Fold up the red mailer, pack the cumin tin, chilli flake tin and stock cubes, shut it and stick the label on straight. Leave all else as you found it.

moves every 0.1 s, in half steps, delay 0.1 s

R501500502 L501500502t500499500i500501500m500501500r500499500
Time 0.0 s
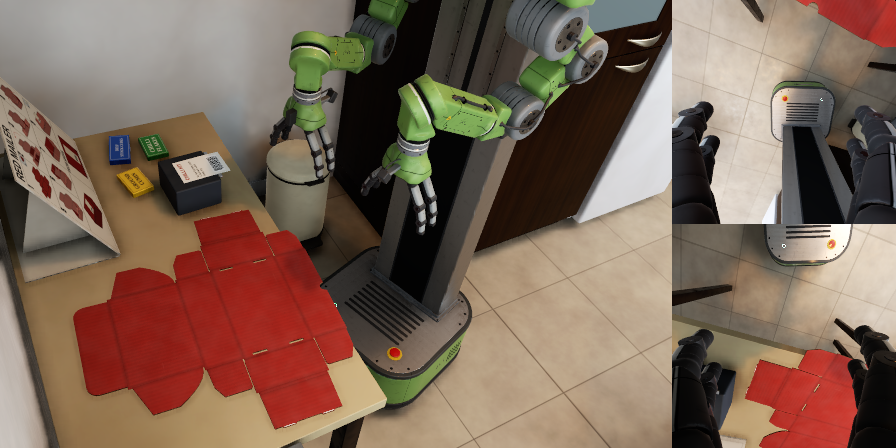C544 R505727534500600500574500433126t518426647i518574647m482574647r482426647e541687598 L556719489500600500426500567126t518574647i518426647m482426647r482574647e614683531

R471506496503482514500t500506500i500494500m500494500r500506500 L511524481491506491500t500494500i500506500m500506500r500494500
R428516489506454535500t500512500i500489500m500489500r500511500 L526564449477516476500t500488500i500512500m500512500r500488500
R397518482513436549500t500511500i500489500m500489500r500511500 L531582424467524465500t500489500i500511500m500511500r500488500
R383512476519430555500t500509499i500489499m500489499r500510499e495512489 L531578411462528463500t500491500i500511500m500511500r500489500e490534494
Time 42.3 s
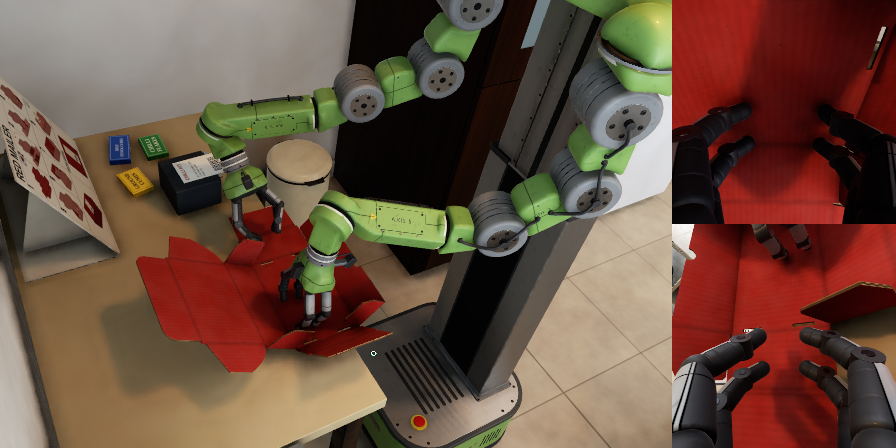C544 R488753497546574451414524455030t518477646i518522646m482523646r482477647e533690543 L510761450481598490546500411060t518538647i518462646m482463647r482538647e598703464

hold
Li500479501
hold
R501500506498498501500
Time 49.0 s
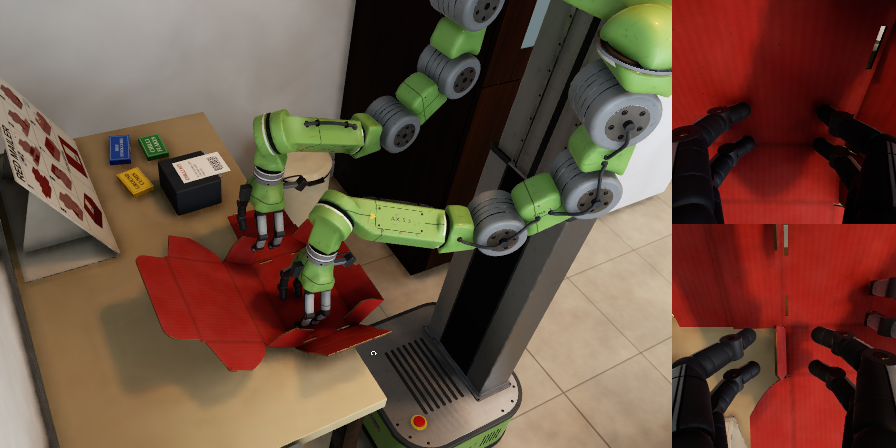C544 R485745484490599491548497412051t519467647i518533646m482533646r482467647e552701533 L510761451481598491546501411060t518538647i518461647m482463647r482538647e598702464

hold
R500500500
hold
Rm500491500r500508500 Li500499502
Rr500508501
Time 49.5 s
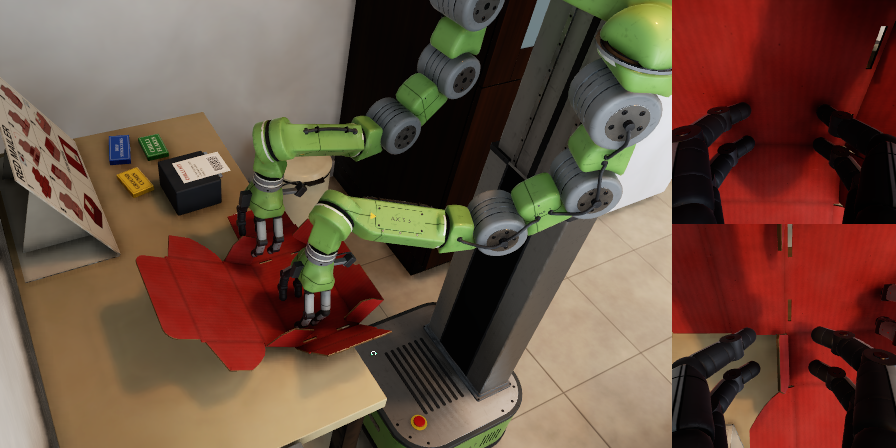C544 R485748485489599491548497412051t519467647i518533646m482533646r482467647e553703534 L510761451481598491546501411060t518538647i518461647m482463647r482538647e598702464

Rm500487497r500513497
Rm500487497r500514497
Rm500488497r500513496
Rm500490498r500511498 Lt501500501
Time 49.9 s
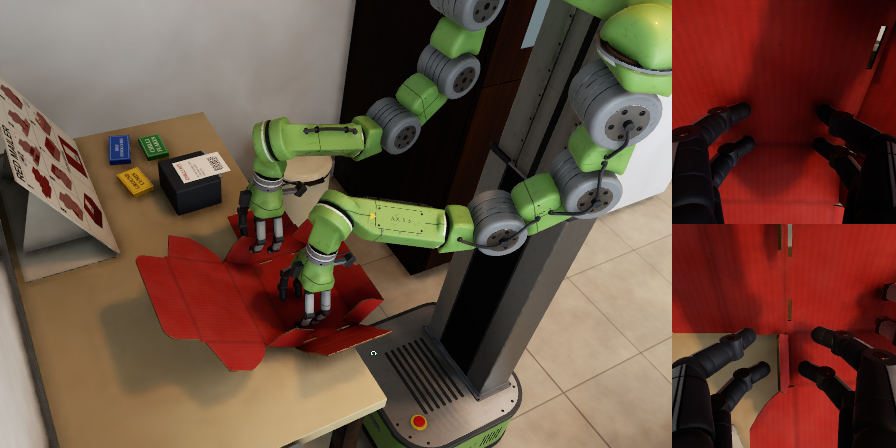C544 R485748485489599491548497412051t519467647i518533646m482519644r482480645e553703534 L510761451481598491546501411060t518538647i518461647m482463647r482538647e598702464

Rm500490498r500510498
Rm500490498r500510498
Rm500490497r500510497
Rm500490496r500511496 Lt500501500
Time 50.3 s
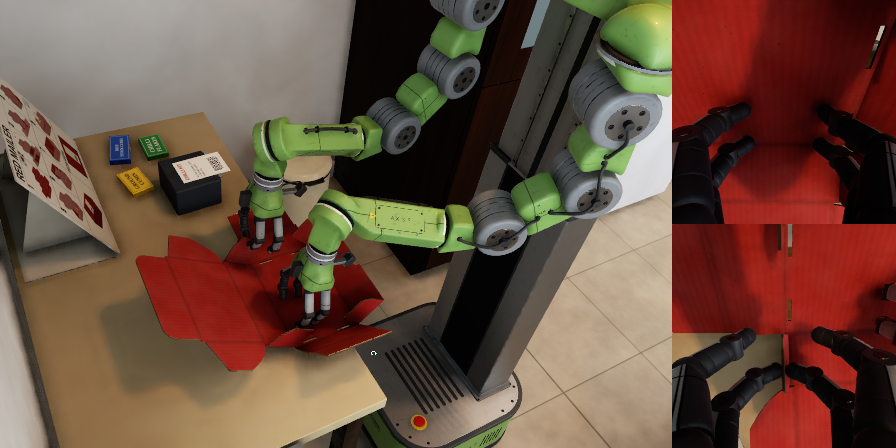C544 R485748485489599491548497412051t519467647i518533646m482508643r482492643e553703534 L510761451481598491546500411060t519538647i518461647m482463647r482538647e598702464

Rm500489496r500511495
Lt500501499
Li500499501
R504500500
R520502508m500490495
R538506519
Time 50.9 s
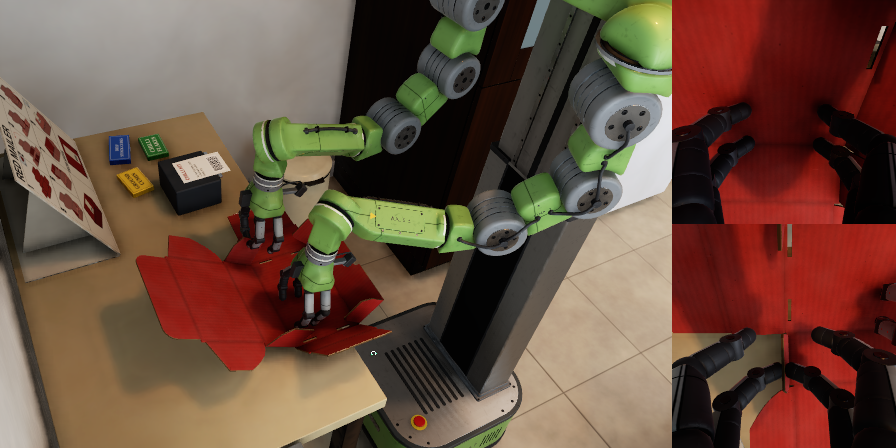C544 R485748485489599491548497412051t519467647i518533646m482507643r482493643e553703534 L510761451481598491546501411061t519539646i518462646m482463647r482538647e598702464

R547516523 Lt500499500i500500502
R546524522
R541532520 Lt499499501
R535538516
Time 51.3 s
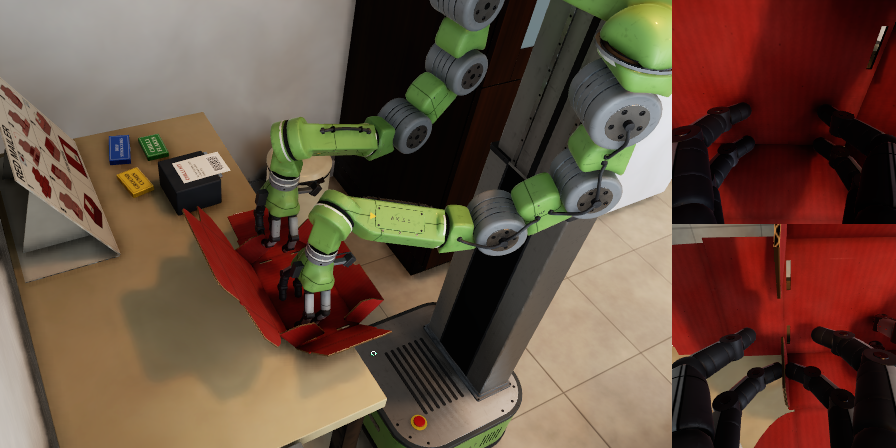C544 R493750489488599490548497412051t519467647i518533646m482507643r482493643e561706540 L510761451481598491546501411061t519538646i518462646m482463647r482538647e598702464

R521532512
R509524504 L509516500
L509496500
R500508500 L508470503
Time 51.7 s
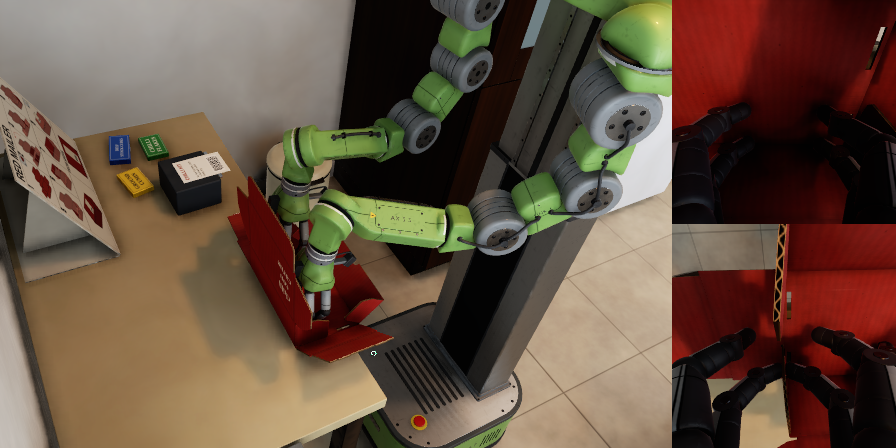C544 R498756491489599490548497412051t519467647i518533646m482507643r482493643e565708543 L510761451481598491546500411060t518538647i518461647m482463647r482538647e598702464

L509436513498500496500
L518414527502500495500t501501499i500501499
L529410537504500491500
L538422541504500491500
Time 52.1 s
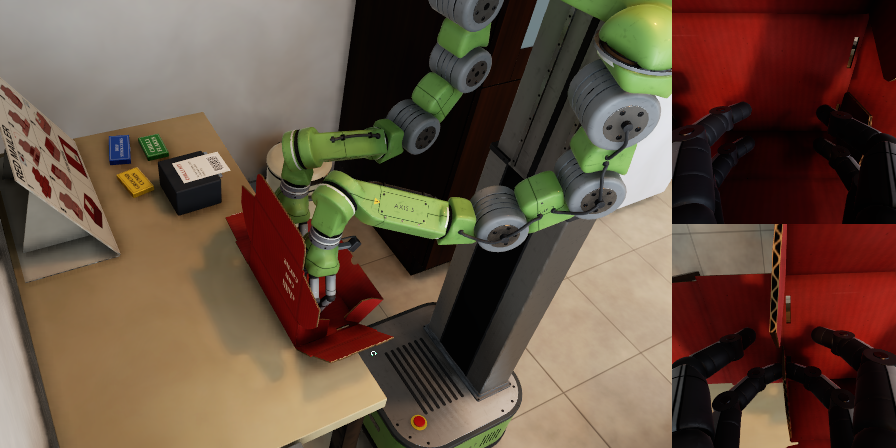C544 R498757491489599490548497412051t519467647i518533646m482507643r482493643e566708543 L512749454483598490546499411060t518538647i518462648m482463647r482538647e599699465

L556456546506500490500i500500499
L574492550505500488500e547500510
L584514552505498488500e558508509
L587522553506498490500e563508506
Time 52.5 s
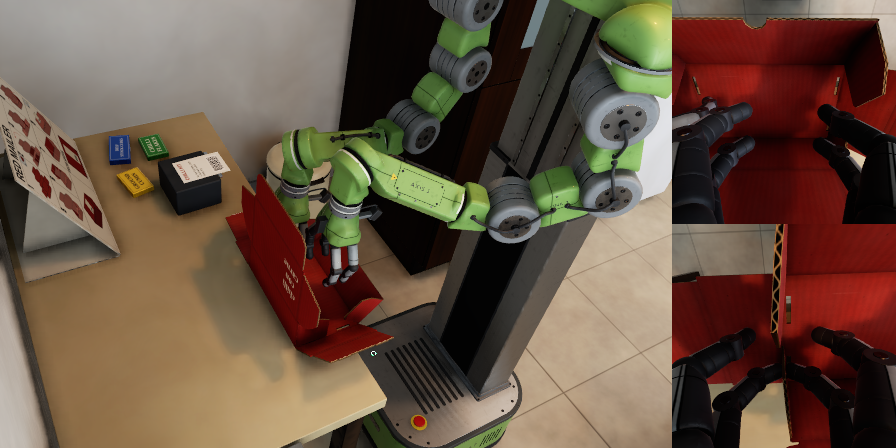C544 R498757491489599490548497412051t519467647i518533646m482507643r482493643e566708543 L524739463489599494546499411060t519538646i518462647m482463647r482538647e605696467

L587524553506500490500
L585524554506500490500
L581528551504500491500
L571536545504498491500
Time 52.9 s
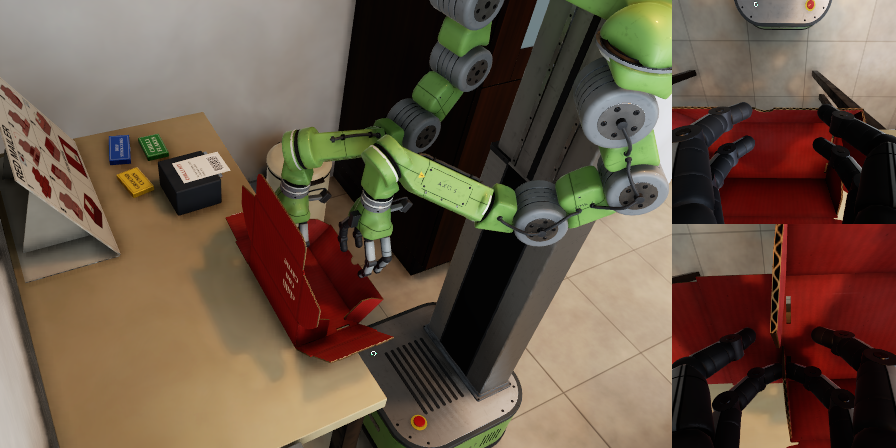C544 R498757491489599490548497412051t519467647i518533646m482507643r482493643e565707543 L542744475495600497547500412060t519538646i518462646m482463647r482538647e620697468

L525552523505498493500
L477562498
R500502500499500498500 L461534488
L466498490
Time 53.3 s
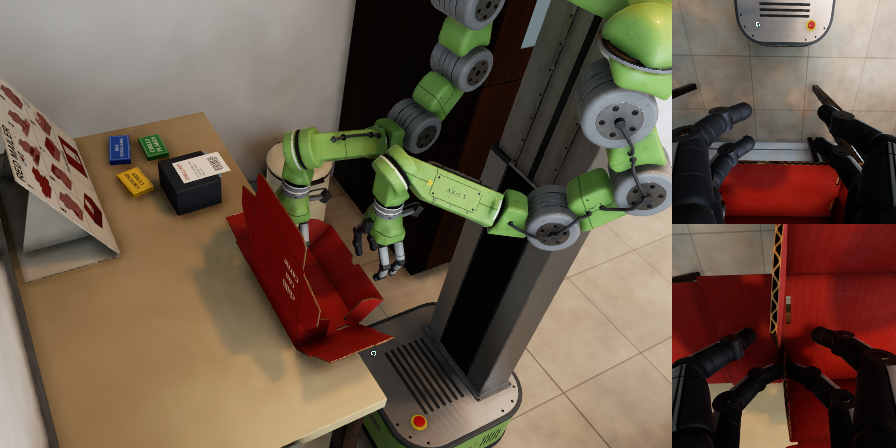C544 R498757491489599491548497412051t519467647i518533646m482507643r482493643e565708543 L548754480500600500548500412060t519539646i518462646m482463647r482538647e623700468

R501502502 L473478491
L475474490m500499500
L471476490
L468480489
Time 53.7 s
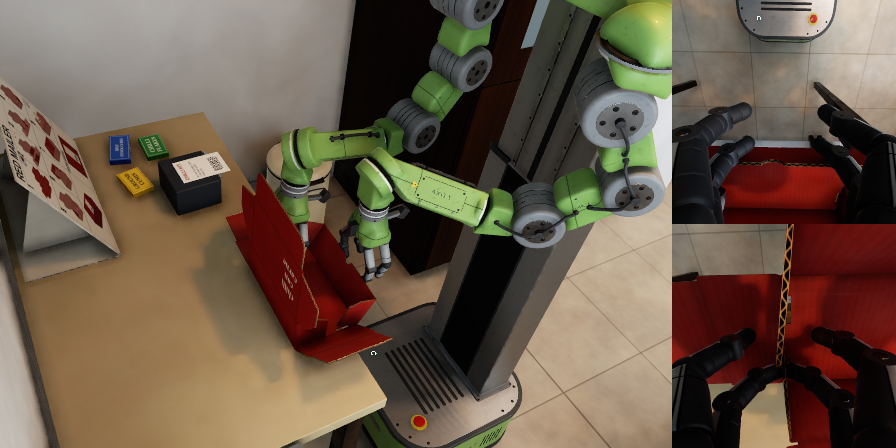C544 R498757491489599490548496412051t519467647i518533646m482507643r482493643e565707543 L541751477500600500548500412060t519539646i518462646m482463647r482538647e617699468

L466486490
L469490491
L482494495
L493496499m500498500
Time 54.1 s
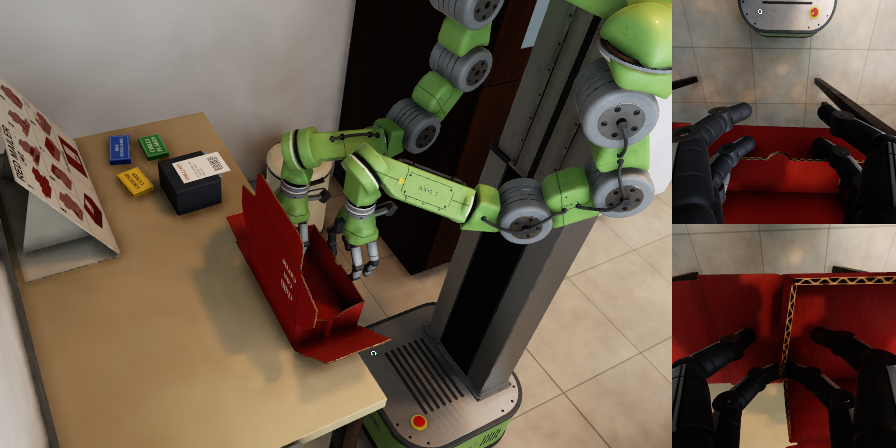C544 R498757491489599490548496412051t519467647i518533646m482507643r482493643e565707543 L534748475500600500548500412060t519539646i518462646m482463647r482538647e610697469

hold
hold
Rt500510500i500491500
Rt500514501i500493502 Lm500497500
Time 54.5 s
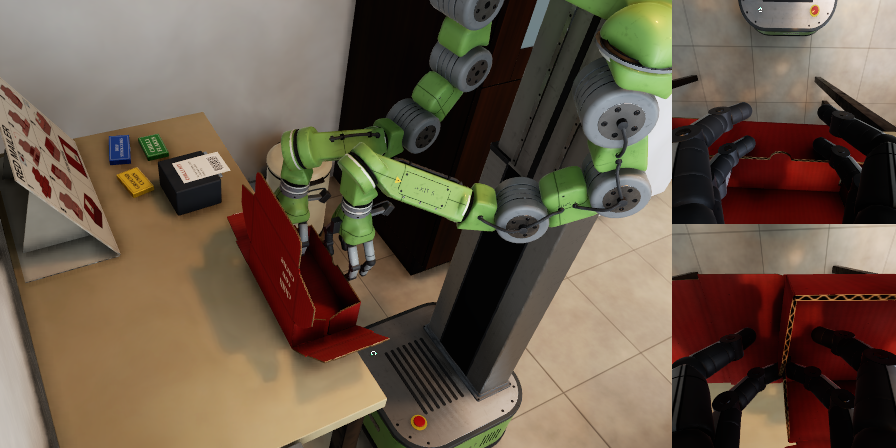C544 R498757491489599490548496412051t519467647i518533646m482507643r482493643e565707543 L533748475500600500548500412060t519539646i518462646m482463647r482538647e609697469

Rt500517498i500488498
Rt500518497i500487497
Rt500518495i500486496 Lm500497500
Rt500517495i500489497
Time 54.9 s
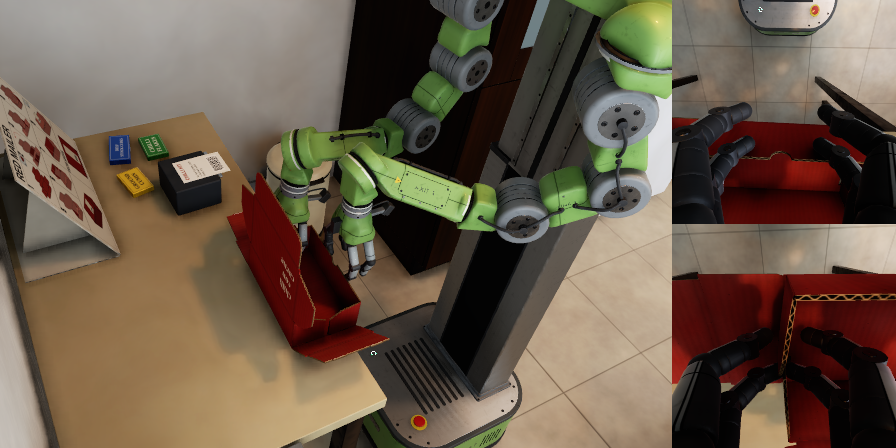C544 R498757491489599490548496412019t519486645i518521645m482507643r482493643e565707543 L533748475500600500548500412060t519539646i518462646m482463647r482538647e609697469

Ri500490498
Rt499507498i500490498
hold
hold
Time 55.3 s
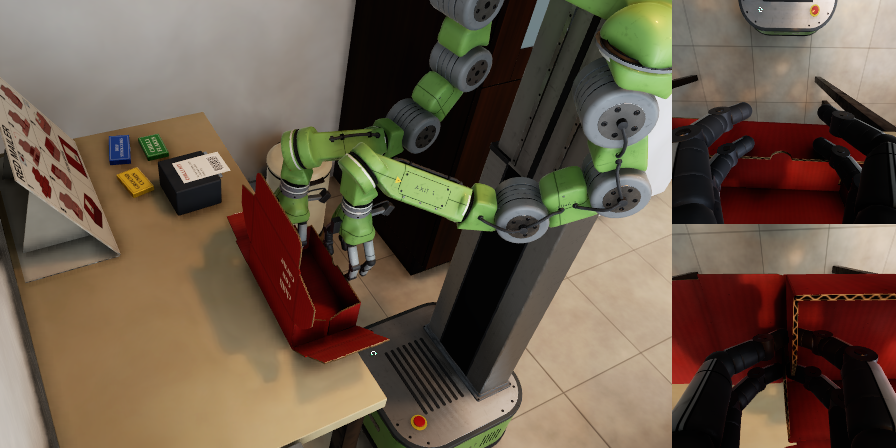C544 R498757491489599490548496412000t519498643i518513644m482507643r482493643e565707543 L533748475500600500548500412060t519539646i518462646m482462647r482538647e609697469

Rt500509495
Rt500512493
Rt500514492 L504494498
Rt501515491 L516466483
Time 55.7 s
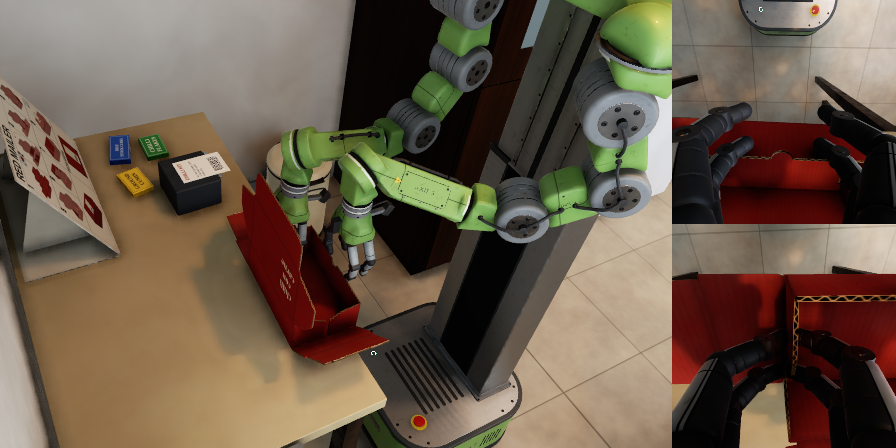C544 R498757491489599490548496412000t518499643i518513645m482507643r482493643e565707543 L533748475500600500548500412060t519539646i518462646m482461647r482538647e609697469

Rt501515490 L524436463
L505428442m500501500
L478434428m500502500
R500498500 L459440422
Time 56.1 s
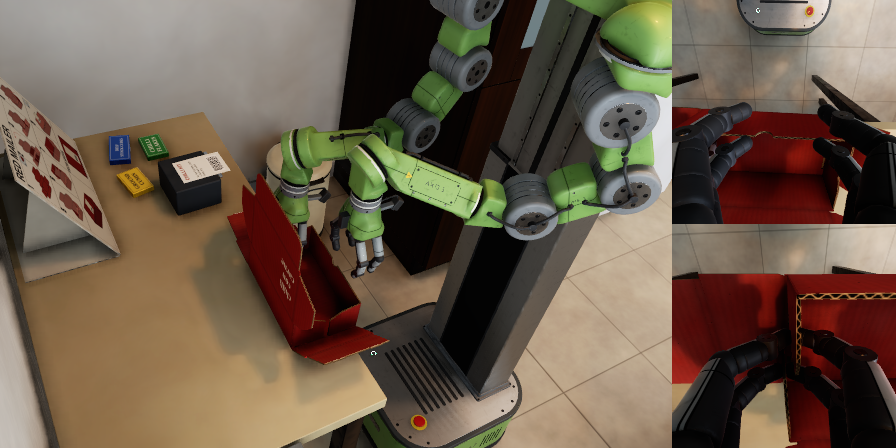C544 R498757491489599490548496412000t519502642i518515645m482507643r482493643e565707543 L535737468499600500548501412060t519539646i518462646m482460647r482538647e610693467

R500496500 L459444422500500500500
R500494500 L480460416509502504500
L506476410521502510500
L521484407525500514500
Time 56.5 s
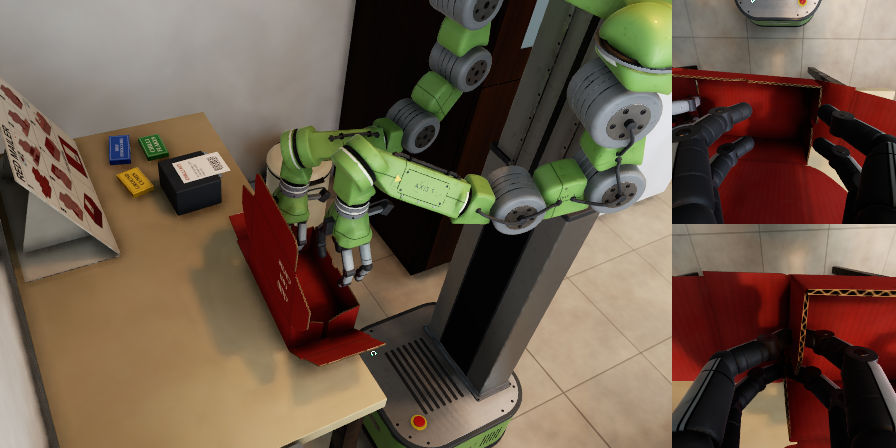C544 R498756491490599490548496412000t519502642i518516645m482507643r482493643e565707543 L527727451498600504547504412060t519538646i518462646m482462647r482538647e601686462

L524484405526500516500
L521486407526502516500
L518488406527502513500
L517500409527500513500
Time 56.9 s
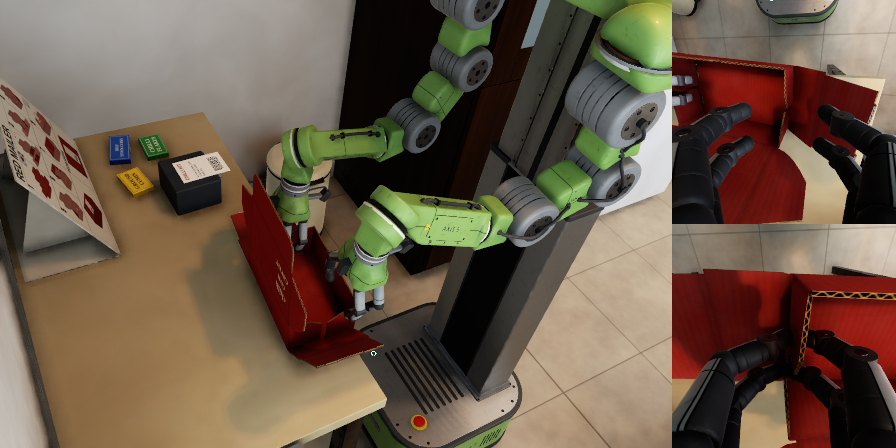C544 R498756491490599490548496412000t520502641i518516645m482507643r482493643e565707543 L531723431487596524545527415060t519539646i518462646m482462647r482538647e603684453

L515516419528500515500
L514548446525500514500
L508572476520500513500
L497566513
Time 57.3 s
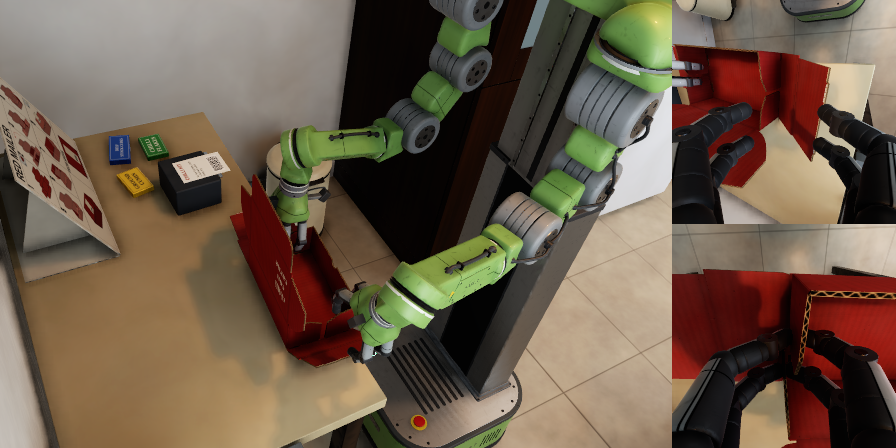C544 R498756491490599490548496412000t520502641i518516645m482507643r482493643e565707543 L534727415478588543540548422060t519539646i518462646m482462647r482538647e601684442

L483544542
L475518557492498497500
L472498561486498494500
L472482561479500490500
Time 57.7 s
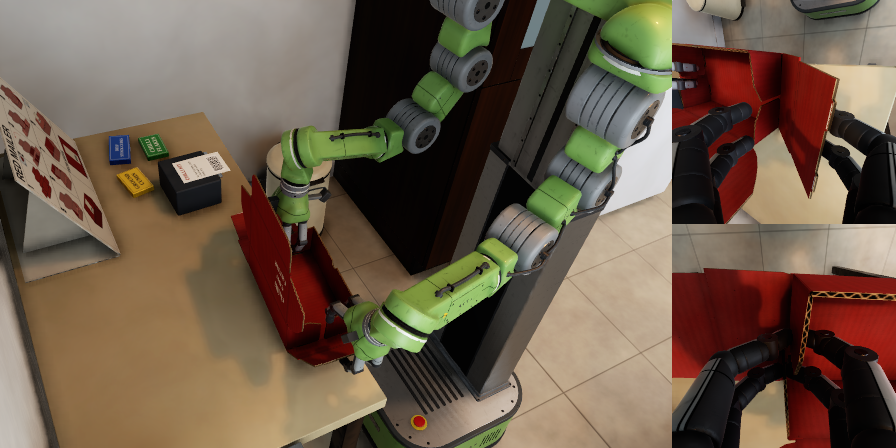C544 R498756491490599490548496412000t520502641i518516645m482507643r482493643e565707543 L531737420476586546539551424060t519539646i518462646m482462647r482538647e602690444

L471474559477500489500
L471478559475500486500e482496531
R503502501 L470488562472500485500t500499500e475498530
R501516502e500502500 L469494563471500486500t499499501e473498531
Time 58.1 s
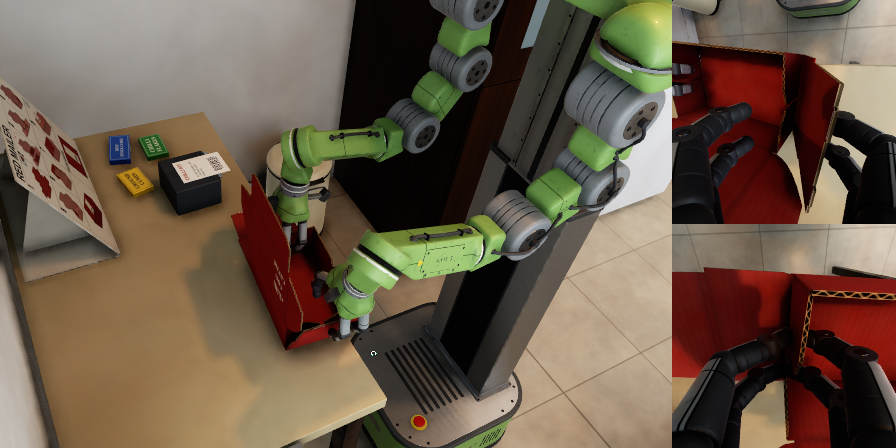C544 R498756491490599490548496412000t520502641i518516645m482507643r482493643e565707543 L525734432484594530543534417061t519539646i518462646m482462647r482538647e600690451

R501528502 L469498563473500487500
R502526504 L470510562477500489500
L470524557482500491500t500498500
L472538552487500493500t500497500i500502500m500502500r500497500
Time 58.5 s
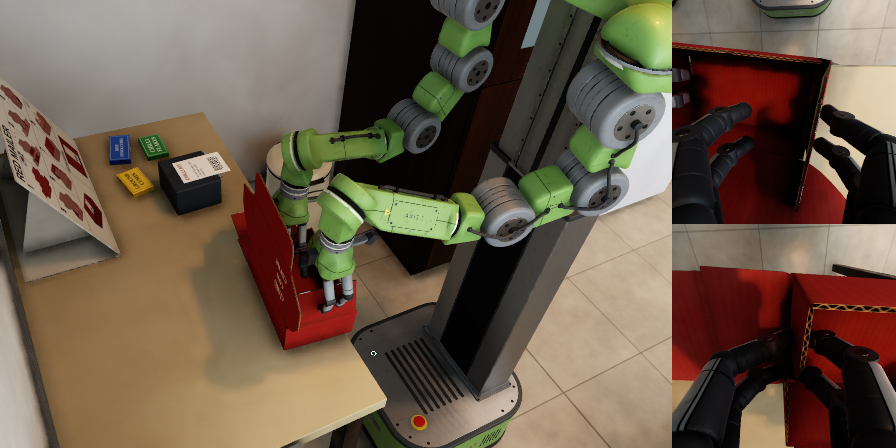C544 R498758491489599489548496412000t519503641i518517645m482507642r482494642e565708543 L519734444494599510546512412064t518542647i518462646m482462647r482540647e594689458

L479544539491500496500t500493499i500509499m500509499r500490499
L489532523
L496510509t500492499i500508499m500508499r500487499
L503466492505500502500t500494499i500505499m500506499r500489499
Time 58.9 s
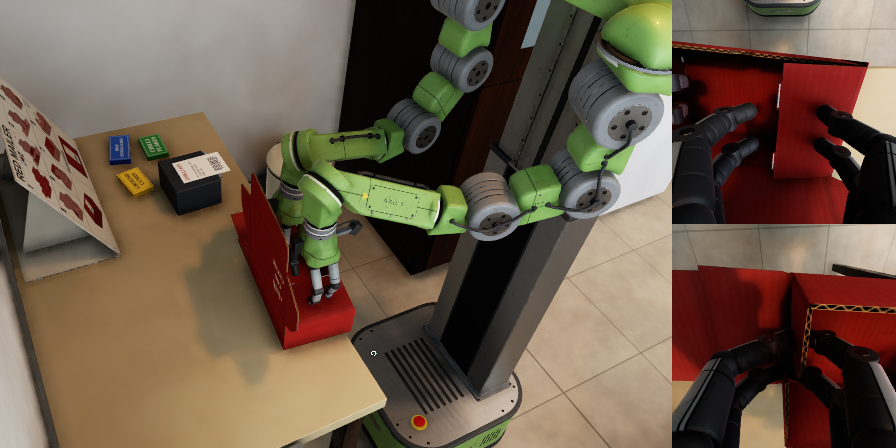C544 R498758491489599489548496412000t519504640i518517645m482507642r482494642e565708543 L514741453499600502546503411051t518536646i518469646m482468646r482537646e590690462

L512428479509500504500m500503499
L522418460518500509500t500506501i500490501m500490501r500508501
L531428442526500512500r500511501
L540456424526500512500r500509501
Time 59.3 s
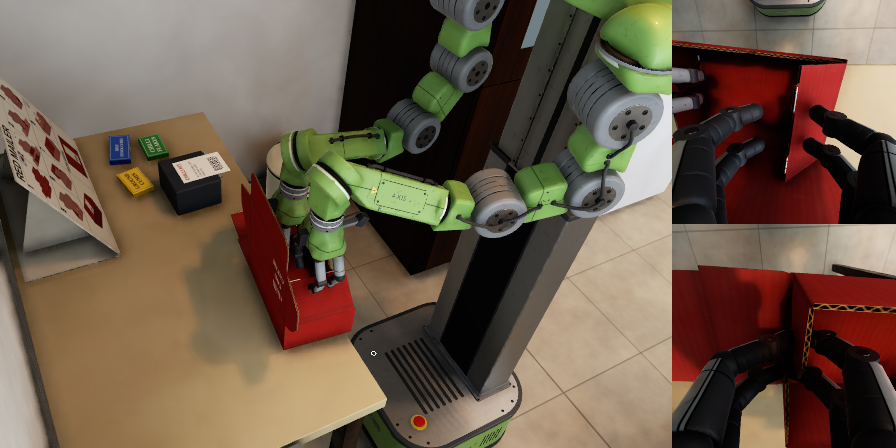C544 R497758491489599489548496412000t519504640i518518645m482508642r482494642e565708543 L516729449495599509546510412045t518532646i518471645m482471645r482529646e592686459

L548482412524502513500
L550498408523502511500
Re503500501 L549504411522500509500e520504459
L549506411521500510500
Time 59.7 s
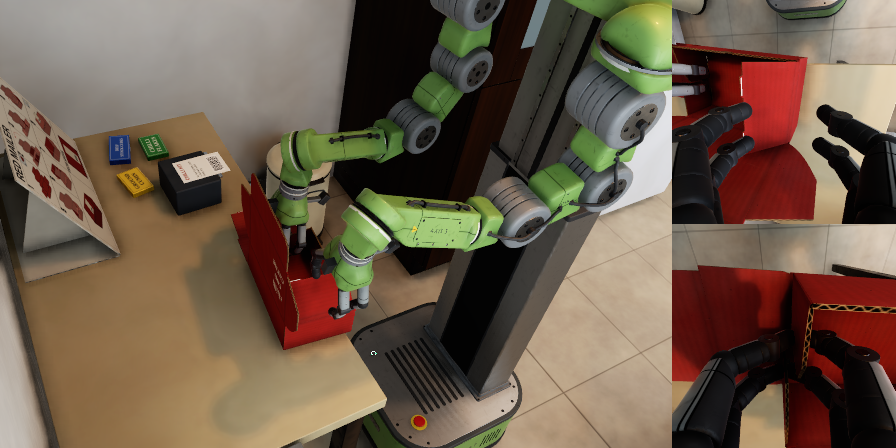C544 R498758491489599489548496412000t519504640i518517645m482508642r482494642e565708543 L525724432486595527543530415059t518538647i518462646m482462646r482538647e599684451

L546506417519500511500
L528504448512500505500
L511500481
hold
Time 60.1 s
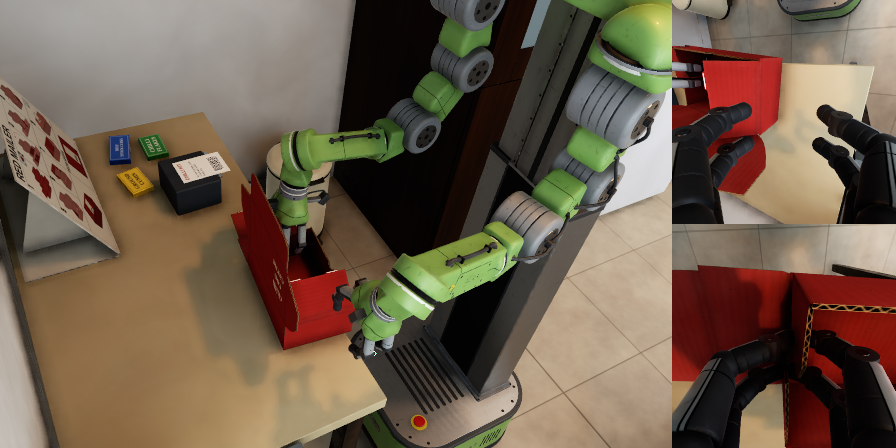C544 R498758490489599489548496412000t519504640i518517645m482508642r482494642e565707543 L534725416480590539541544420060t518538647i518462646m482462646r482538647e602684443

hold
hold
hold
L474524515503504501500t500495500i500505500m500505500r500495500
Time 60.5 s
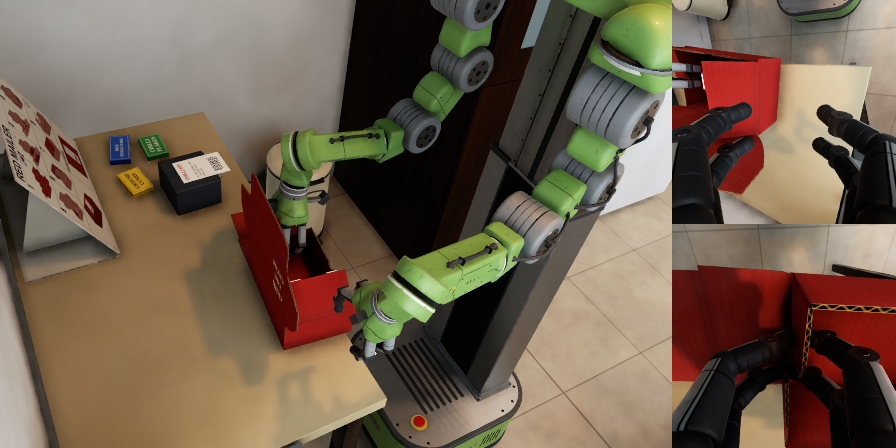C544 R498758490489599489548496412000t519504640i518518646m482508642r482494642e565707543 L534725416480590539541544420060t518538647i518462646m482462646r482538647e602683443

L449548528506508504500t500493499i500510499m500510499r500490499
L439558535509510504500t500498500i500502500m500502500r500498500
L442554536507508505500t500496499i500505499m500505499r500495499
L457548539t501500500i500499500m500499500r500502500
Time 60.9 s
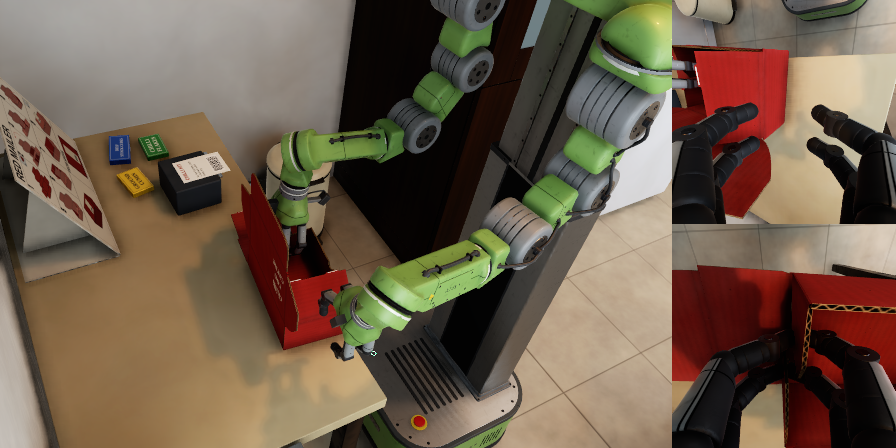C544 R498758490489599489548496412000t519504640i518518646m482508642r482494642e565707543 L526733420481588544536548420048t518533646i518468646m482468646r482531646e597687442

Re500512500 L473544545i500499500r500501500e496514511
L483544542i500498501m500498501
L487548533
L490542521
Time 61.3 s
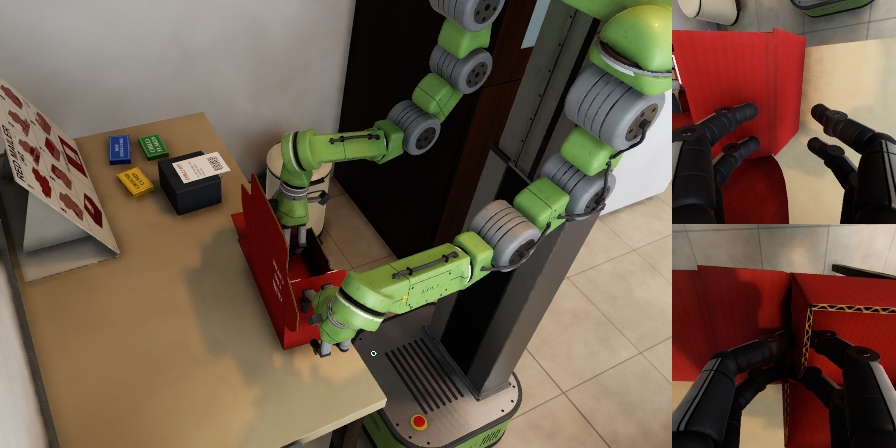C544 R498758490489599489548496412000t519504640i518518646m482508642r482494642e565709543 L519743429481587546534550420049t519532646i518467646m482468646r482533646e594691444

L496536513500500500500
L498534510
L501536511
L501536511i500503501
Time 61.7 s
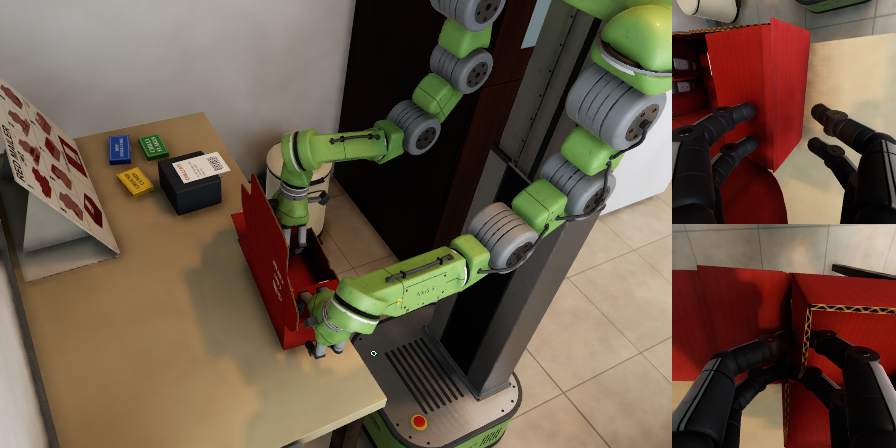C544 R498758490489599489548496412000t519504640i518518646m482507642r482494642e565709543 L517748431479586546533551421052t519532646i518464646m482464646r482533646e594693445

L500532513495500494500i500506501m500505501
R504512504 L495516527486500489500i500508502m500507501
R504508504 L489504541474498484500i500509502m500508501
R503508505 L487504546462500481500i500509501m500508501
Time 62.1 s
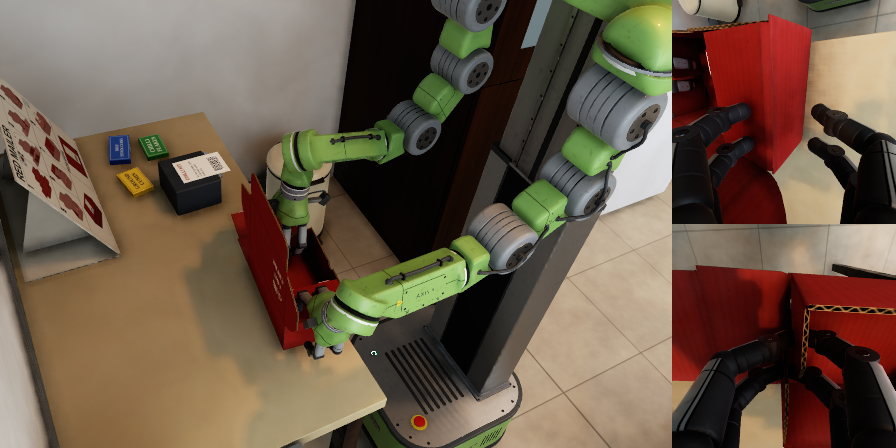C544 R498758490489599489548496412000t519504640i518518646m482508643r482494642e565709543 L517748432479587546533550420054t519533646i518462646m482463646r482533646e594693446

L491512540456500479500i500508501m500507501
L491512527457500481500
L496514515461500484500m500502500
L499512507475500490500t499499500i500501500
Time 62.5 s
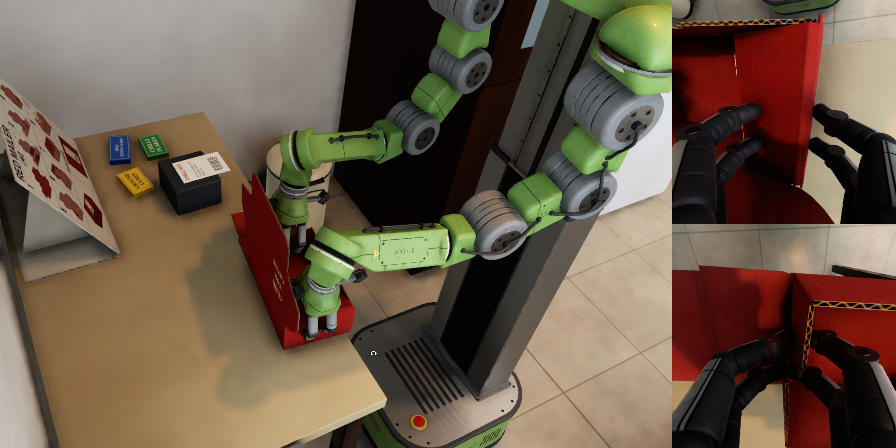C544 R498758491489599489548496412000t519504640i518518646m482508643r482494642e565709543 L514749439491598520538522410047t519534647i518471647m482471647r482534646e591693454

Li500499500m500499500
Lm500497500r500498500
Li500498500m500496500
L501504502497500499500t500495499i500508498m500508498r500494499
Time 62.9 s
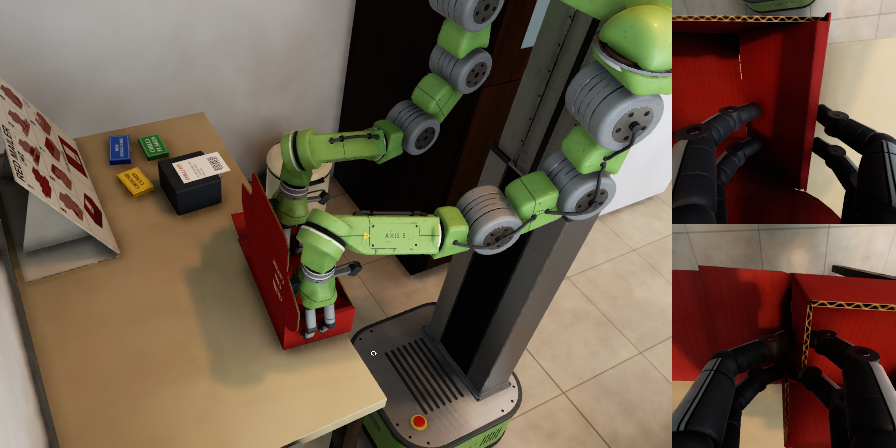C544 R498758490489599489548496412000t519504640i518518646m482508643r482494642e565709543 L514751439496599509539510409047t518534647i518470647m482470647r482534646e590693456

L503516501488500495500t500493499i500512498m500512498r500491499
L503526501479500490500i500512498m500511498
L504530498480500492500t500494499i500508498r500491499
L504528498489500496500t500494499m500504499r500492498
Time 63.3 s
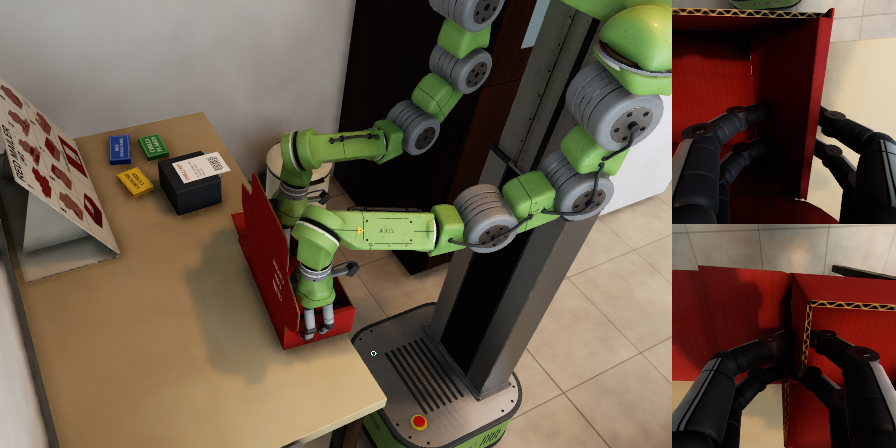C544 R498758490489599490548496412000t519504640i518518646m482508643r482494642e565708543 L514754439500600499539499408035t518530646i518479645m482479645r482530646e589693457

L505524497t500491499i500507499m500507499r500488498
L504516496t500491498i500508498m500508498r500487497
L504510496505500502500t500490498i500509498m500509498r500486497
L504506496508500503500t500490498i500509498m500509498r500486497
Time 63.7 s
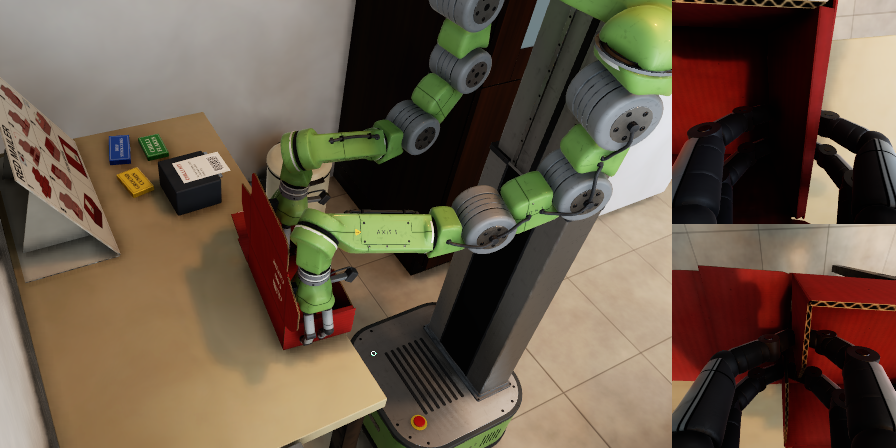C544 R498758490489599489548496412000t519504640i518518646m482508643r482494642e565708543 L515758437501600496539496408021t518523645i518485644m482485644r482522645e589695458

L504504496511500504500t500490498i500509498m500509498r500486497
L503502496514500506500t500490497i500510497m500510497r500485496
L504500498514500506500t500490497i500511497m500511497r500485496
L504500498514500506500t500490497i500510497m500511497r500485495
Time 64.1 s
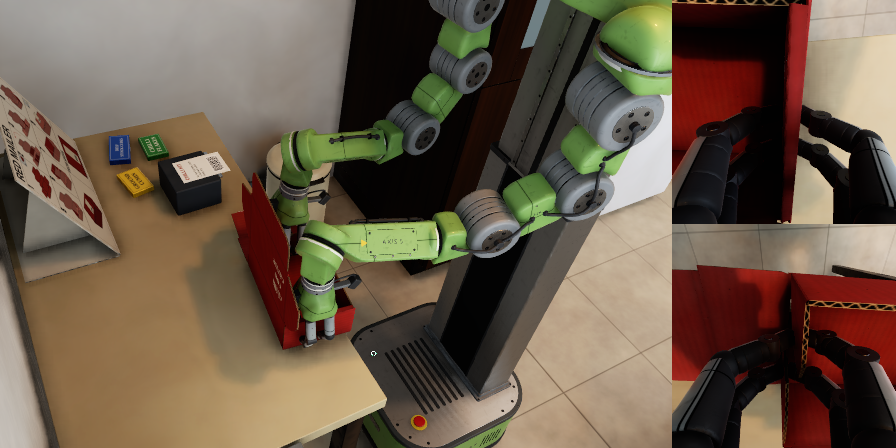C544 R498758490489599490548496412000t519504640i518518646m482508643r482494642e565708543 L515758436498600504540505408006t518515643i518493643m482492643r482514643e590695456

L504498496517500507500t500491497i500511496m500512496r500486495
L505498493519502506500t500490497i500513495m500513494r500485494
L505498493519502506500t500490496i500515493m500515492r500484493
L504496494517500507500i500518491m500517491r500484493
